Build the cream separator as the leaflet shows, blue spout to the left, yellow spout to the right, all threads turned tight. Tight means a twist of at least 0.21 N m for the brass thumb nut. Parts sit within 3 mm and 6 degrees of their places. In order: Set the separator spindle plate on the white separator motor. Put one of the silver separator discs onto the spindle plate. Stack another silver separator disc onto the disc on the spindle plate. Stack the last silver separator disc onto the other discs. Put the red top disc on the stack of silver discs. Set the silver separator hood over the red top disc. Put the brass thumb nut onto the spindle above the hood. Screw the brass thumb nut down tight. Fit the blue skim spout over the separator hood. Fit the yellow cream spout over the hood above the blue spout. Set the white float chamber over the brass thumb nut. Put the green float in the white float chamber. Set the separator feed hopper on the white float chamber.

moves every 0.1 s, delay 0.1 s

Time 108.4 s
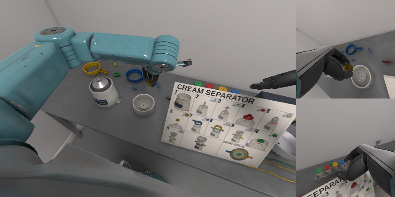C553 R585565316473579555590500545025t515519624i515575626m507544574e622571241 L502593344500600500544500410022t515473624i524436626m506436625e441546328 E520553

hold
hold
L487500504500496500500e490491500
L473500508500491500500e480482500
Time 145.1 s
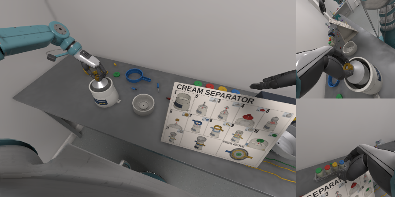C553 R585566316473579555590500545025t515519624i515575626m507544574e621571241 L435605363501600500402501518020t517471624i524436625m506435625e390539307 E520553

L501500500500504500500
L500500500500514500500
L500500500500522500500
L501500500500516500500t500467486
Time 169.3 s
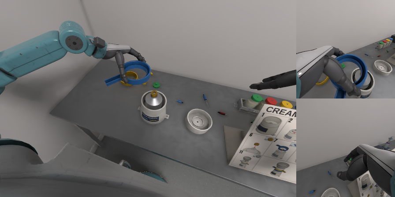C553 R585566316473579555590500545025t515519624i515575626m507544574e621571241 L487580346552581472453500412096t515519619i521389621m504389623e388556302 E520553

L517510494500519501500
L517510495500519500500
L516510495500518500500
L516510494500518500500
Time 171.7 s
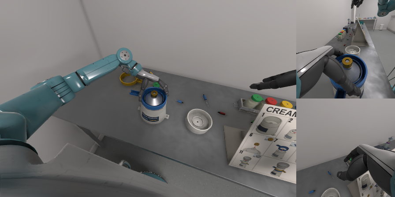C553 R585566316473579555590500545025t515519624i515575626m507544574e621571241 L506614339517579441403501474096t515519619i521389621m504389623e422577314 E520553

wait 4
L500501499
Lt498491502i499514504m501510502
Lt499497501i500505502m500503501
Lt500501500i500499500m500499500e499497501
Lt500502499i500499499m500499499
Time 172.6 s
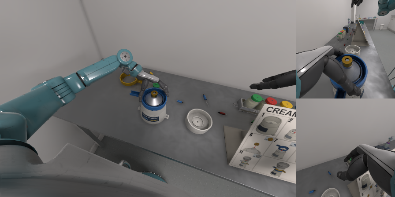C553 R585566316473579555590500545025t515519624i515575626m507544574e621571241 L506614338517579441403501474096t516519619i522388621m505389623e422578314 E520553

Lt499502499i500499499m500499499
L500500500t499502499i500499499m500498498
Lt502505496i499495496m500493494
Lt501509493i499492494m500491493
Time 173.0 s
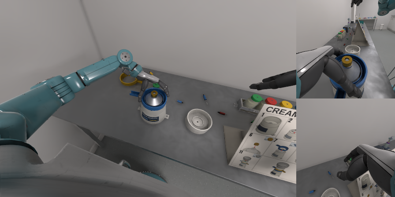C553 R585566316473579555590500545025t515519624i515575626m507544574e621571241 L506615338516579441403501474096t515523618i522385619m505386621e422577315 E520553

Lt500506495i499494495
Lt498501498
hold
hold
L498488505
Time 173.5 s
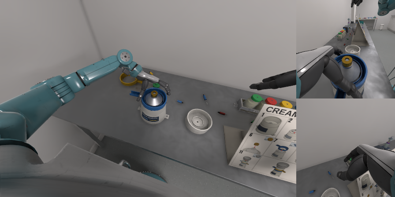C553 R585566316473579555590500545025t515519624i515575626m507544574e621571241 L506615338516579441403501474096t515529613i521378614m505378615e422577315 E520553

L496477510t500502499i500498498m499498498
L490475518500496500500i500498499
L483480524500491500500
L478488526500486500500
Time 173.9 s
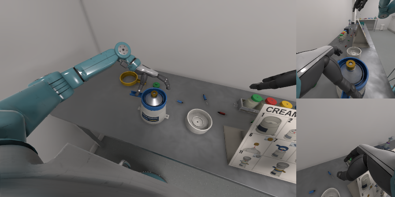C553 R585566316473579555590500545025t515519624i515575626m507544574e621571241 L504607343518579442404501472096t515530612i521377612m504376614e421574316 E520553

L476496525500483500500
L476501525500482500500
L476502526500482500500
L477504526500482500500
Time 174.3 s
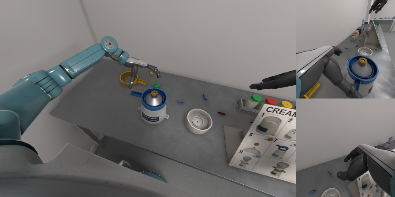C553 R585566316473579555590500545025t515519624i515575626m507544574e621571241 L495604354531579447413501450096t515530612i521376612m504376613e413572314 E520553

L478504526500481500500
L479504526500481500500e484494494
L479504526501482501500
L479505526501482501500
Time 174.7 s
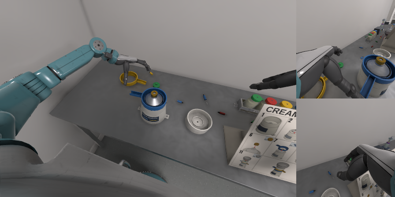C553 R585566316473579555590500545025t515519624i515575626m507544574e621571241 L485606365544579458430501428096t515530612i521376612m504375613e406570310 E520553

L479507526500482500500
L479508526500482500500
L480509526500482500500
L480510525500481500500
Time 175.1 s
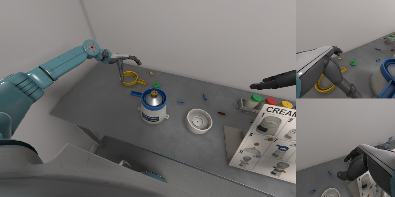C553 R585566316473579555590500545025t515519624i515575626m507544574e621571241 L476608377554579471452500412096t515530612i521376612m504375613e402569308 E520553

L481512524500481500500
L481515523500482501500
L482517523501482501500
L483519522501482500500
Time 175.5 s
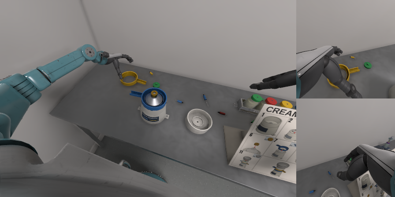C553 R585566316473579555590500545025t515519624i515575626m507544574e621571241 L468614388559579486478500403096t515530612i521376612m504375613e401570307 E520553

L485521520500482500500
L487524518500481500500
L490526517500482500500
L495526512500486500500
